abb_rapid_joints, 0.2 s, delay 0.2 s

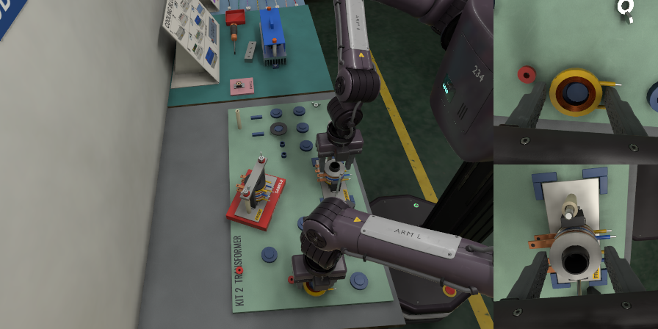R joints 113 10 -115 110 -63 15 98, 385 3 866, -1 0 -100, -100 -1 1, 62. L joints 108 52 -126 98 -67 8 -136, 485 304 815, 0 0 -100, -100 -1 0, 64. Torso joints 658. Base. Camera 587 587 1659, 4 -61 -79, -100 4 -9
T_ROB_R: MoveAbsJ [113.1,9.9,-115.0,109.7,-63.1,14.9,97.7], vmax, fine, tool0;
T_ROB_R: g_MoveTo 61.8;
T_ROB_L: MoveAbsJ [107.8,52.4,-126.1,98.0,-66.8,7.7,-135.8], vmax, fine, tool0;
T_ROB_L: g_MoveTo 64.1;
Set_torso [658.5];
Set_base [0.0,0.0,0.0];

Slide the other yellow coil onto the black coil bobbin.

T_ROB_R: MoveAbsJ [113.3,10.0,-114.9,109.8,-63.2,15.0,97.7], vmax, fine, tool0;
T_ROB_R: g_MoveTo 69.9;
T_ROB_L: MoveAbsJ [108.1,52.4,-126.0,98.2,-67.1,7.8,-135.7], vmax, fine, tool0;
T_ROB_L: g_MoveTo 48.0;
